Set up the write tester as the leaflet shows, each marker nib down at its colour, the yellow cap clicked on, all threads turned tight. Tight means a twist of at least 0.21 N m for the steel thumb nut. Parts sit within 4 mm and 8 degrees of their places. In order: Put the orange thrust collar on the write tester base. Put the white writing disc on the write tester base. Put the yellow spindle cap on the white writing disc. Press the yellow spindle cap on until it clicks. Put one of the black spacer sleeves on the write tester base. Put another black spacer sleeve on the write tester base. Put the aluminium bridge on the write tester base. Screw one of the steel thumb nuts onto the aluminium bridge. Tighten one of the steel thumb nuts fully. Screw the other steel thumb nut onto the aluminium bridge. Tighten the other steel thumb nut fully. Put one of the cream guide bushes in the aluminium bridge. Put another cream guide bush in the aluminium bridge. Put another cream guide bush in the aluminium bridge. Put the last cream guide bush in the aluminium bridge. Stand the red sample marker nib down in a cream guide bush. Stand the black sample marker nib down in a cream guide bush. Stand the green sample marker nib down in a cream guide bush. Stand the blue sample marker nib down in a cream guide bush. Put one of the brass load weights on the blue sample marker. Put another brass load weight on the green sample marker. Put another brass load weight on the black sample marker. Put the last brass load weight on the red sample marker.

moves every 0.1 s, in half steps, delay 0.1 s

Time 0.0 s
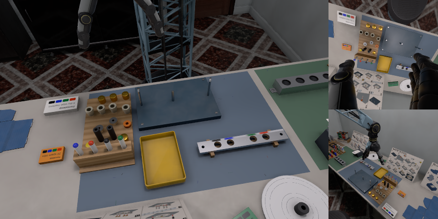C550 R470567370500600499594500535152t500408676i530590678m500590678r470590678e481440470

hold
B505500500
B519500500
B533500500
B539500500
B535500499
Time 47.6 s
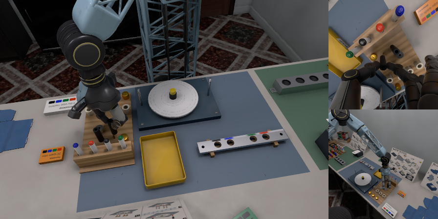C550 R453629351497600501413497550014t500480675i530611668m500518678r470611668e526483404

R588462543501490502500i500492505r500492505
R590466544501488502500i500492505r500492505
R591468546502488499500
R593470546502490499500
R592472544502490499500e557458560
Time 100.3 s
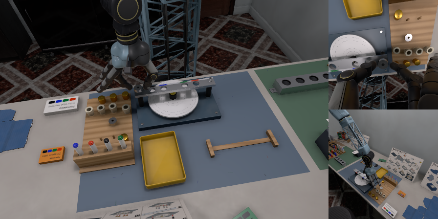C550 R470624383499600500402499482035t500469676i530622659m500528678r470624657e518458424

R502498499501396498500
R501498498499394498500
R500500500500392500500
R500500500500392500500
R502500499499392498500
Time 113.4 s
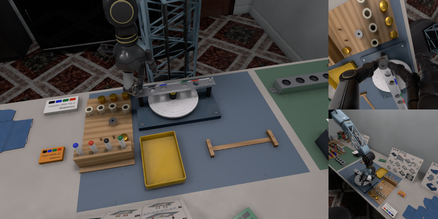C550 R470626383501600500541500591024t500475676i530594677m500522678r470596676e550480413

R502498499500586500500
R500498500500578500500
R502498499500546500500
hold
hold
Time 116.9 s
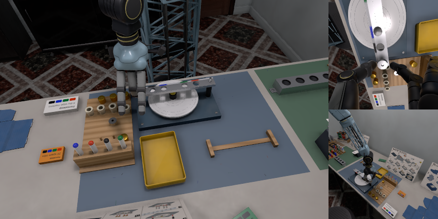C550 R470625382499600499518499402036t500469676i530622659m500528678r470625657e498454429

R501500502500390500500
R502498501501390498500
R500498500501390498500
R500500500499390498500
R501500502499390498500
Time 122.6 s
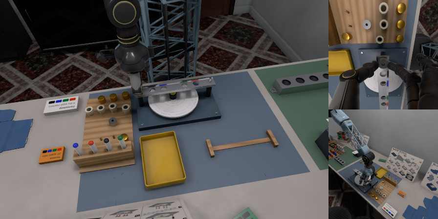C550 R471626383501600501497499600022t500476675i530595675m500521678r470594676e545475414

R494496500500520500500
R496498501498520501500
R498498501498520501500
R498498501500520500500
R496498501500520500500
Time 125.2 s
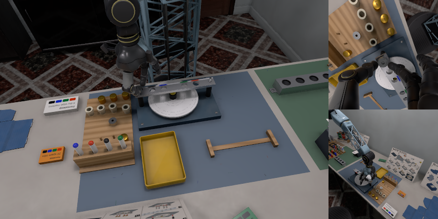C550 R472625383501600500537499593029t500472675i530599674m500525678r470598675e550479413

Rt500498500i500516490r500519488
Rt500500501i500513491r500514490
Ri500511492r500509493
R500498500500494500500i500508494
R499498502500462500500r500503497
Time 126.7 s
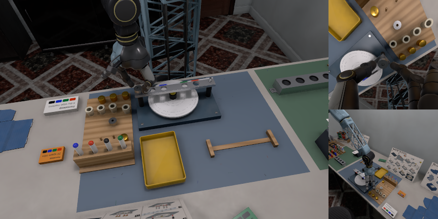C550 R470625383500600501406500535036t500469676i530624657m500529678r470624657e527463420

R499500498499400498500
R500500500500400500500
R500498500500400500500e456482515
R500498500499400498500
R502500499499398498500
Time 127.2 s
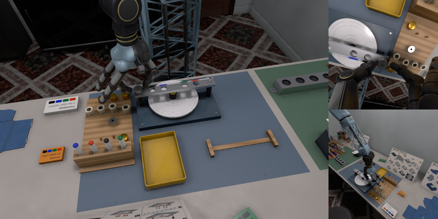C550 R470625383499600501417500444036t500469676i530624657m500529678r470624657e513457425

R498500501500394500500
R500500500500390500500
R502498499501390498500
R500500500501390498500
R500500500499390498500
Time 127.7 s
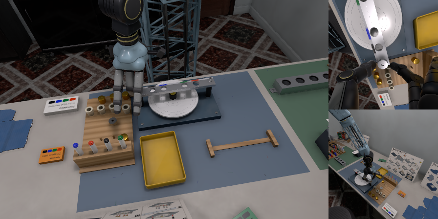C550 R470625382499600500506500400036t500469676i530624657m500529678r470624657e498454429

R502500499499392498500e455494517
R501498502500392500500
R500500500500394500500
R500500500499428498500
R500500500499472498500
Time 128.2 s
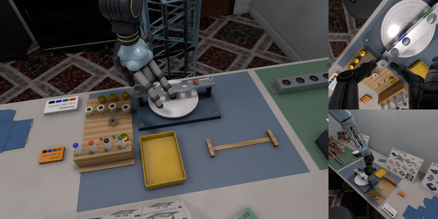C550 R470625382499600500588500452036t500469676i530624657m500529678r470624657e487453433

hold
hold
R500502500t500501500
R500506500t500505500m500496501
Rt500508500m500493501
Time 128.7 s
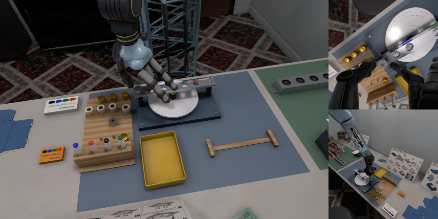C550 R470625382500600499590500457036t500469676i530624657m500528678r470624657e486453433

Rt500505500m500490500
Rt500500499m500494500
R501500502500504500500t500506498m500493497r500500501
R500500500500524500500t500517494i500497503m500477490r500496503
R500500500500546500500t500527489i500493506m500464481r500493506
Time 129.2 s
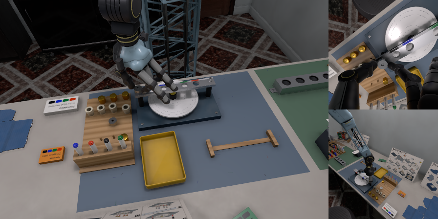C550 R470625383500600499589500453025t500473676i530624657m500521678r470625657e487454433

R500500500500556500500t500529487i500491508m500460478r500492506
R500498500500558500500i500492506r500492506
R500500500500558500500t500527488i500491506r500492506
R500504500501556502500t500526489i500494504r500492505
R499510504502544501500t500517493m500470484r500492505
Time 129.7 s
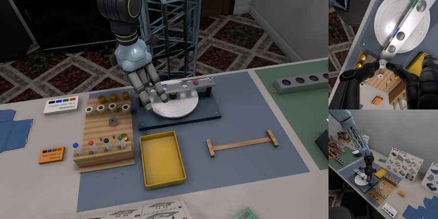C550 R471624382500600499554499416007t500484672i530608670m500514675r470612666e494453431

R499510504500530500500m500469483r500492505
R499510504500522500500t500518492i500504498m500468483r500492504
R500500500500498500500r500492504
Ri500503498r500493504
hold
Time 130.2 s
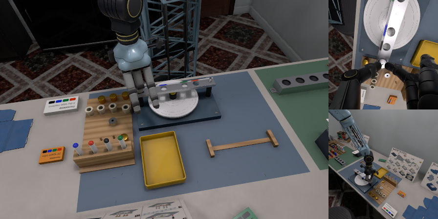C550 R471624382499600499540500409007t500483673i530607671m500513675r470600673e496453431

Rt500519491i500499501m500468482r500495503
hold
Ri500499500r500498501
Rt500514494i500504497m500476487r500505498
Rt500499500i500511492m500496497r500517491
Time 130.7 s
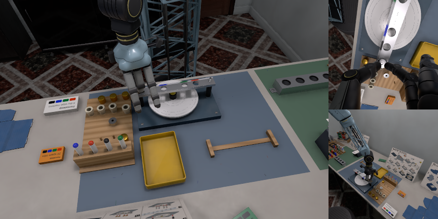C550 R471624382499600499540500408007t500483673i530604673m500513675r470595676e496453431

Rt500486503i500519485m500515502r500524485
Rt500483503i500516487m500519503r500521486
Rt500480503m500519503r500513490
Rt500484502m500509501r500508494
R498486499t500495501i500507494m500502500
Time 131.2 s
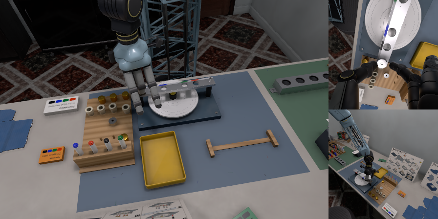C550 R470624382499600500540500408041t500467676i530617664m500531678r470622659e496453431

R498468499500504500500t500501500i500507494
R490468495500518500500i500507494
R480482487500536500500
R469498480500552500500
R463508475500560500500
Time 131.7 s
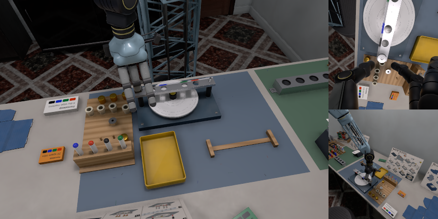C550 R467618380499600499522500402043t500465676i530624658m500532678r470624658e498452432

R462514478500564500500
R462518478500564500500
R463520475498564501500
R463524475498564501500
R462528478498564501500
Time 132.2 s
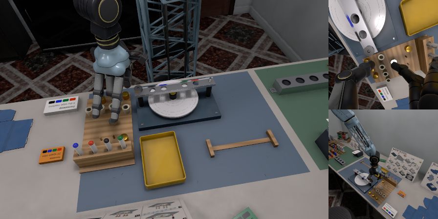C550 R457623373500600500462500408043t500466676i530625657m500532678r470624658e499460423

R462532476498564501500
R462538478500564500500
R464546477500562500500e506554450
R469552480498552501500
R477554486498540501500
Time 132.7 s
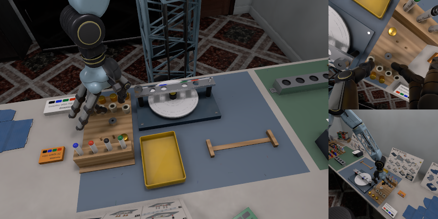C550 R447634367500600500416500446043t500466676i530625657m500532678r470624658e500473410

R486544494499524502500
R495530497
R500514500
hold
R500500500
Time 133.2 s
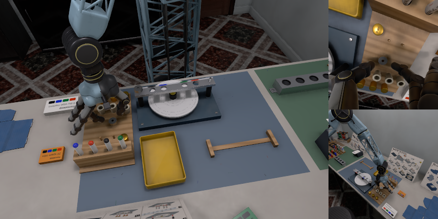C550 R444642365499600500409499459043t500466676i530625657m500532678r470624658e498479406

hold
hold
hold
R502516499
R503530497
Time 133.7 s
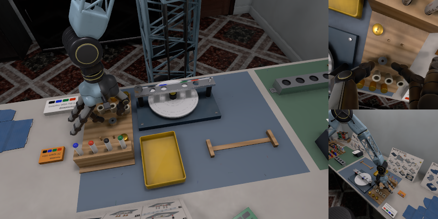C550 R445643365499600499409499458043t500466676i530625657m500532678r470624658e498480405

R503532497
R502524499
hold
R500502500
R500500500
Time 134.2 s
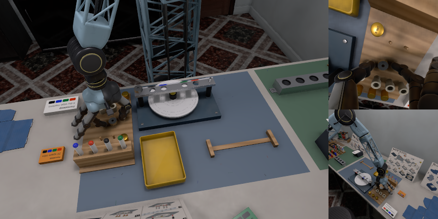C550 R445649365499600499409499458043t500466676i530625657m500532678r470624658e496483403

hold
Rt500502500m500498500
R500500500499500498500t500505500m500495500
Rt500508500m500492500
R500500500t500511500m500490500
Rt500502499m500497499
Rt500506498i500497502m500491497r500498501
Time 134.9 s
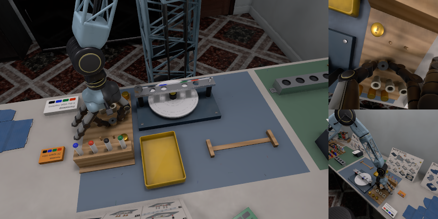C550 R445649365500600499409500458027t500474676i530625657m500524678r470624658e495483404

Rt500508497i500493506m500486495r500494505
Rt500510497i500493506m500485495r500491507
R500496500t500510497i500492506r500493506
R502474499i500492506r500495503
R505448503500494500500i500492506r500498502
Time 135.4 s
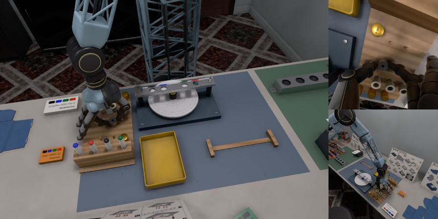C550 R445647365500600499409500459024t500475675i530614666m500522677r470610669e496482404

R521424506500478500500i500492505r500496502
R534412511500460500500i500492505r500493504
R546420514500446500500
R553436518502436499500i500494503r500493504
R557452516502434499500
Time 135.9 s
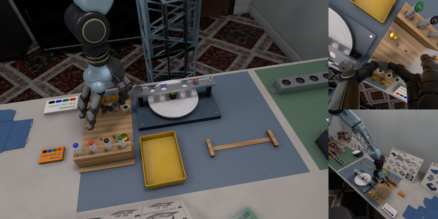C550 R455627368500600498432499426024t500475675i530604672m500522677r470603673e501464418

R559460516502434499500i500495502r500496502
R557468516502434499500i500495502r500497501
R555474517500434500500i500495502e510468535
R555478517500434500500i500496502r500497501
R557480516502434499500
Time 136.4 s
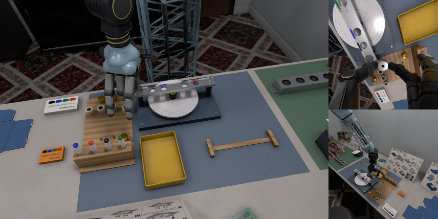C550 R470618373500600498489498401024t500475675i530596676m500522677r470597675e504454429

R558484518502434499500
R557486516501434498500
R557488516499434498500
R555490517500436500500
R557492516500436500500
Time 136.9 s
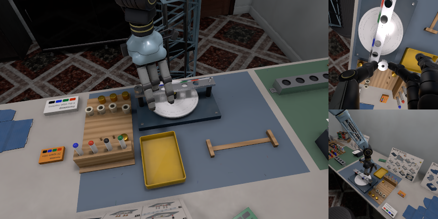C550 R486615378501600499550499414024t500475675i530595676m500522677r470596676e505448437

R557494516502434499500
R555496517502434499500
R557496516499434498500
R557498516499436498500
R555498517500436500500
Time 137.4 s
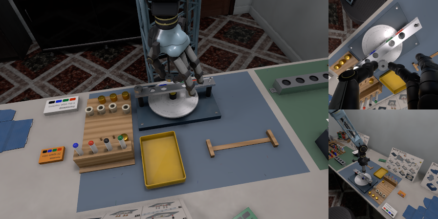C550 R501614383501600500592499460024t500475675i530594676m500522677r470596676e505445441

R557500516500434500500
R558500518500434500500
R557502516499436498500
R557504516499436498500
R555506517500434500500e512502499
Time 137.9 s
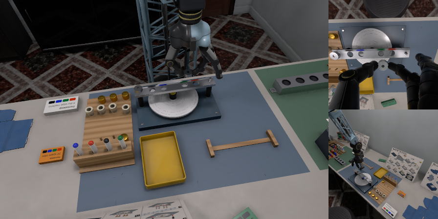C550 R517614388501600500598499521024t500475675i530594676m500522677r470596676e506444443

R557508516500434500500
R559510516500434500500
R555512517500436500500
R549518517499444498500
R541522513499454498500
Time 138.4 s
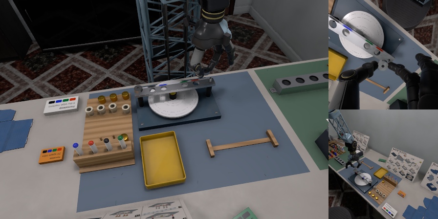C550 R532617393500600500568500573024t500475675i530594676m500522677r470596676e509445440

R525522505500472500500
R509520502500490500500
R501512502
hold
hold
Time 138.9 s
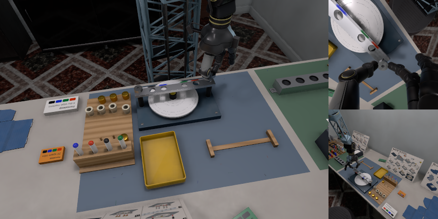C550 R535622393500600500558500581024t500475675i530594676m500522677r470596676e511448436

R500498500500500500500
hold
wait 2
R500502500
R498502501
R498504501
